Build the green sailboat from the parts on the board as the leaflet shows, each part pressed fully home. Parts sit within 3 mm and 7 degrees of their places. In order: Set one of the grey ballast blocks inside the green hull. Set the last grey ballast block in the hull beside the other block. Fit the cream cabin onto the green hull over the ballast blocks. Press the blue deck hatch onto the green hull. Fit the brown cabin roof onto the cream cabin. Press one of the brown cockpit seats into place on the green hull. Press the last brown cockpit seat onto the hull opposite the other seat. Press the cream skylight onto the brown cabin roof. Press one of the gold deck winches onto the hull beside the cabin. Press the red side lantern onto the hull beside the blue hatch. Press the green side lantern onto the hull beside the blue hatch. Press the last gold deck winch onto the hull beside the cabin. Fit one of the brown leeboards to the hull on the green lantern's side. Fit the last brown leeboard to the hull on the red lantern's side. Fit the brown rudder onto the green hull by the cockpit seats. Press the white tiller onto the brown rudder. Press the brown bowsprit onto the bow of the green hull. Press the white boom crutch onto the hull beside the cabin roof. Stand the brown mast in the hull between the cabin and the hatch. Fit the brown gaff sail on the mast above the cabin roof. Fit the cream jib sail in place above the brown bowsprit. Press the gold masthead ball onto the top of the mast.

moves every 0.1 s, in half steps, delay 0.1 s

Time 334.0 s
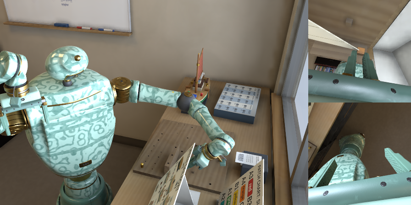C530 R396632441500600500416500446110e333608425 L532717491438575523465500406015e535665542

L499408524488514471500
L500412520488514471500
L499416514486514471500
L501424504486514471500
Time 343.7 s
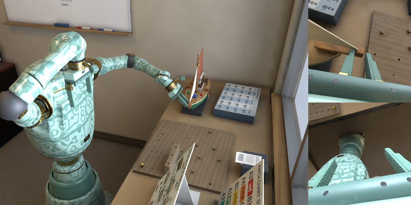C530 R429632490500600500469500405110e390608437 L546710607566571476468498405023e458664673

L500500500
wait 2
L491490502
L480478506
L467464512
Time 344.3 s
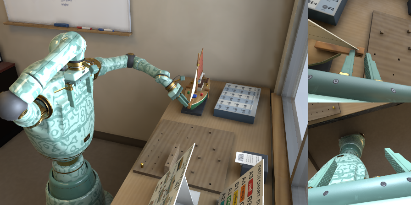C530 R429632490500600500469500405110e390608437 L545709607566571476468498405023e457663674

L456458507500502500500
L451466480500514500500
L450480447500528500500
L454494425498536498500
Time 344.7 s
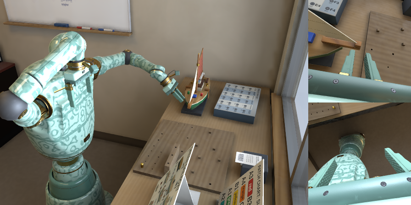C530 R429632490500600500469500405110e390608437 L536701605565571472462498408023e453660677

L455504419498538498507
L454510415498540498500
L456512415498540498500e522506482
L456514415498538498500
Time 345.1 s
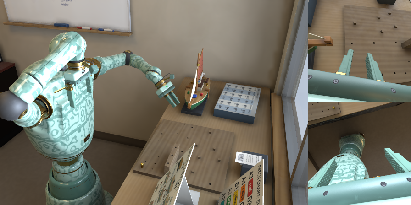C530 R429632490500600500469500405110e390608437 L527702591557569456441498419030e455662676

L456514415498538500500
L456518417498538500500
L456518417498540500500
L456520415498540500500
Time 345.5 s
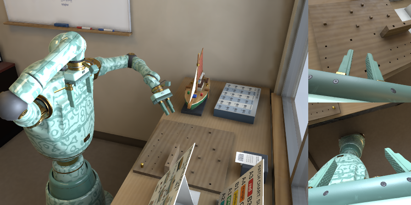C530 R429632490500600500469500405110e390608437 L517705571542568440419499441030e462666669

L456518415496538497500
L456520415496538497500
L456520417498540500500
L456522417498540500500
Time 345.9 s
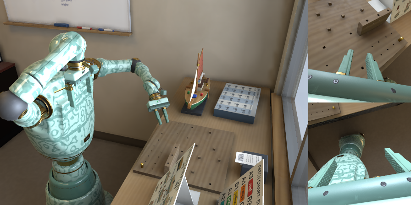C530 R429632490500600500469500405110e390608437 L507710554525566429406499466030e469671660

L455522419498538500500e534516444
L453524419498538500500
L456524417496538499500
L456528417498538500500
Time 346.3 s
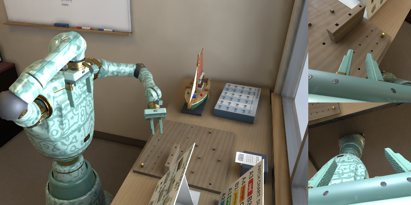C530 R429632490500600500469500405110e390607437 L499714539507565425400499490030e474674650

L455528419498538500500
L458526426498534500500
L463528431498532500500
L469526441498526500500
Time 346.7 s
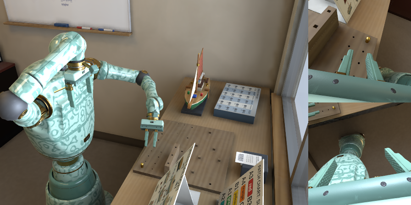C530 R429632490500600500469500405110e390607437 L489720520484564425402499520030e480680631

L475524452498520500500
L481522465500514500500
L488518477500508500500
L494510491
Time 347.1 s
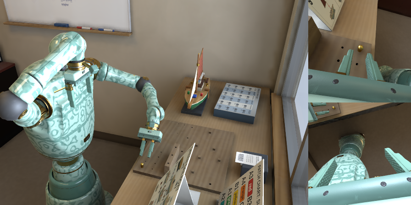C530 R429632490500600500469500405110e390607437 L484725511474563427406499533030e481683621

hold
hold
hold
L497502493
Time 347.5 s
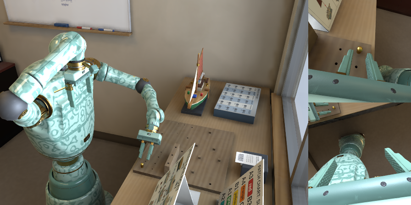C530 R429632490500600500469500405110e390607437 L484726510474563427406499534030e480684621

L493506484502500500500
L492514480
L492518478502498500500
L492518480
